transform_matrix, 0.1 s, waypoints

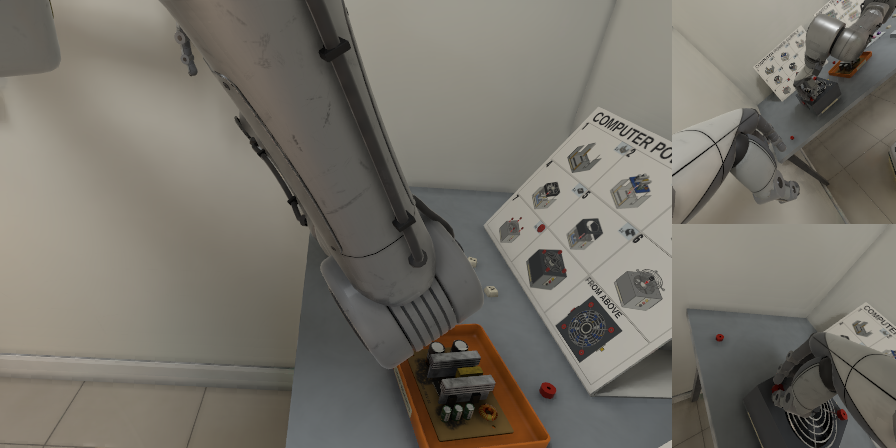R 547 -62 113, 4 0 -100, 97 -25 4, 8, tips 16 37 134, 26 61 135, 6 61 134, -11 47 60. L 497 257 272, 0 0 -100, -56 83 0, 31, tips 13 -18 134, 16 -84 136, 7 -47 80, -11 -43 71. Base. Camera -1 -447 438, 69 52 -50, 63 -77 7
right matrix: 0.250 0.967 0.043 0.547 0.968 -0.251 0.004 -0.062 0.014 0.041 -0.999 0.113; gripper: 0.008; thumb: 0.016 0.037 0.134; index: 0.026 0.061 0.135; middle: 0.006 0.061 0.134; ring: -0.011 0.047 0.060
left matrix: -0.828 -0.561 0.000 0.497 -0.561 0.828 -0.003 0.257 0.002 -0.002 -1.000 0.272; gripper: 0.031; thumb: 0.013 -0.018 0.134; index: 0.016 -0.084 0.136; middle: 0.007 -0.047 0.080; ring: -0.011 -0.043 0.071
base: 0.000 0.000 0.000

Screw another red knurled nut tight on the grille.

right matrix: 0.401 0.915 0.036 0.546 0.916 -0.401 -0.016 -0.063 0.000 0.039 -0.999 0.111; gripper: 0.000; thumb: 0.015 0.042 0.133; index: 0.025 0.059 0.135; middle: 0.006 0.059 0.134; ring: -0.011 0.046 0.062
left matrix: -0.829 -0.559 -0.002 0.497 -0.559 0.829 0.000 0.255 0.001 0.001 -1.000 0.272; ring: -0.011 -0.044 0.071
base: 0.001 0.000 0.001
